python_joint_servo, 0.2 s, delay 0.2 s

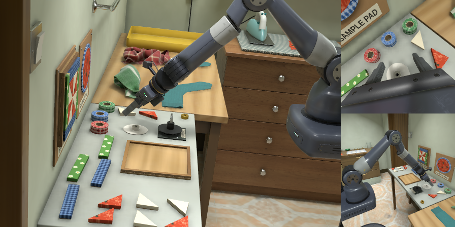R joints 0 61 76 -69 18 -91, 702 -70 67, 57 -30 -76, -46 -89 0, 80. Torso joints 541. Base. Camera 728 1629 736, -9 -93 -37, -99 5 11
arm.servo_j([0.008, 1.057, 1.319, -1.203, 0.320, -1.585])
arm.gripper.move(0.080)
torso.move(0.541)
base.move(0.000, 0.000, 0.000)

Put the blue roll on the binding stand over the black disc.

arm.servo_j([0.048, 1.200, 0.970, -0.701, 0.405, -2.164])
